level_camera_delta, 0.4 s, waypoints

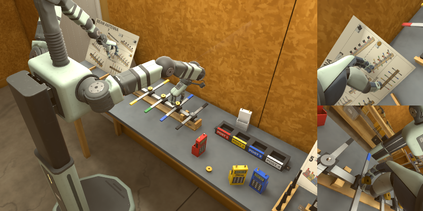R 83 939 1119, 0 100 1, -85 0 -53, 18, tips 13 23 104, 20 54 105, 6 55 105, -8 34 50. L -295 865 1499, -1 100 -1, -68 -1 -74, 37, tips 13 -14 104, 20 -64 106, 5 -64 105, -9 -34 56. Base. Camera 1031, -1 65 76, 100 2 0

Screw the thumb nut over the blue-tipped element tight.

R499500502501591500485t500514496i499495499m499492498r500501498 L500500499500500500499t500500500i500499500m500500500r500500500 B500500500
